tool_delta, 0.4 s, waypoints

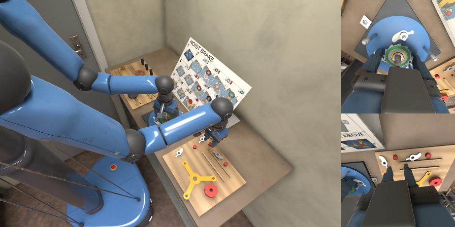R 163 711 380, 0 100 -1, 60 0 -80, 32. L -30 744 529, 0 100 1, 91 0 -42, 87. Base. Camera 790, -1 80 60, 100 1 0

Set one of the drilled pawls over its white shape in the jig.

R505455514500500500501 L500500490 B500500500
